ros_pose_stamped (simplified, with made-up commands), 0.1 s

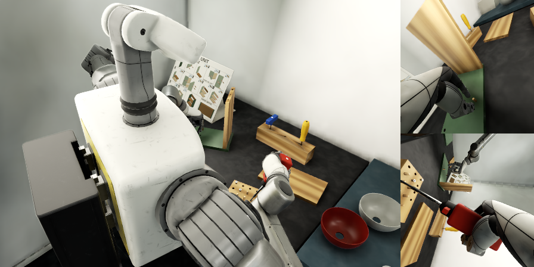R 545 46 996, 87 11 -48, 1 97 25, 0, tips 17 39 130, 25 57 132, 6 49 130, -11 56 129. L 483 571 823, 0 0 -100, -96 28 0, 5, tips 16 -35 134, 17 -66 135, 7 -47 80, -11 -43 71. Base. Camera -93 -474 1736, 40 68 -61, 87 -50 0
right_pose: {position: {x: 0.5448, y: 0.0462, z: 0.9956}, orientation: {x: 0.065, y: 0.857, z: 0.105, w: 0.500}}
right_gripper: {position: 0.0000}
right_thumb: {thumb_x: 0.0170, thumb_y: 0.0386, thumb_z: 0.1297}
right_index: {index_x: 0.0247, index_y: 0.0571, index_z: 0.1319}
right_middle: {middle_x: 0.0061, middle_y: 0.0487, middle_z: 0.1304}
right_ring: {ring_x: -0.0109, ring_y: 0.0560, ring_z: 0.1292}
left_pose: {position: {x: 0.4832, y: 0.5706, z: 0.8225}, orientation: {x: 0.599, y: -0.800, z: -0.002, w: 0.001}}
left_gripper: {position: 0.0053}
left_thumb: {thumb_x: 0.0160, thumb_y: -0.0349, thumb_z: 0.1342}
left_index: {index_x: 0.0168, index_y: -0.0663, index_z: 0.1352}
left_middle: {middle_x: 0.0071, middle_y: -0.0467, middle_z: 0.0802}
left_ring: {ring_x: -0.0110, ring_y: -0.0434, ring_z: 0.0710}
base: {forward: 0.0000, left: 0.0000, turn_left: 0.000}

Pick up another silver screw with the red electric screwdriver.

right_pose: {position: {x: 0.5375, y: 0.1093, z: 0.9992}, orientation: {x: 0.022, y: 0.820, z: 0.089, w: 0.565}}
right_thumb: {thumb_x: 0.0110, thumb_y: 0.0599, thumb_z: 0.1226}
right_index: {index_x: 0.0221, index_y: 0.0444, index_z: 0.1271}
right_middle: {middle_x: 0.0063, middle_y: 0.0483, middle_z: 0.1304}
right_ring: {ring_x: -0.0110, ring_y: 0.0541, ring_z: 0.1288}
left_pose: {position: {x: 0.4831, y: 0.5702, z: 0.8222}, orientation: {x: 0.599, y: -0.801, z: -0.001, w: 0.001}}
left_gripper: {position: 0.0059}
left_thumb: {thumb_x: 0.0155, thumb_y: -0.0351, thumb_z: 0.1342}
left_index: {index_x: 0.0163, index_y: -0.0671, index_z: 0.1356}
left_middle: {middle_x: 0.0071, middle_y: -0.0465, middle_z: 0.0798}
left_ring: {ring_x: -0.0110, ring_y: -0.0435, ring_z: 0.0708}
base: {forward: -0.0001, left: 0.0001, turn_left: 0.000}
